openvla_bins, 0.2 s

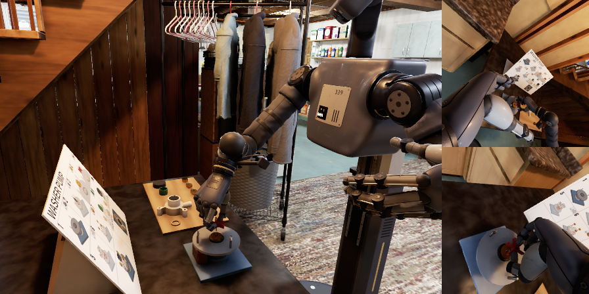R -13 209 741, -3 95 30, -50 24 -83, 7, tips 17 31 107, 18 61 108, 7 45 63, -10 43 56, -22 42 51. L 231 24 423, -50 -16 85, 77 -52 36, 96, tips 15 12 123, 21 -106 124, 4 -106 125, -13 -107 122, -28 -104 102. Base. Camera 1281, 3 -96 -29

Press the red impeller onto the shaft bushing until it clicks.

128 134 129 128 132 129 0 128 128 128 128 128 128 128 128 128 128 128 128 128 128 128 128 128 128 128 128 128 255 128 128 128 128 128 128 128 128 128 128 128 128 128 128 128 128 128 128
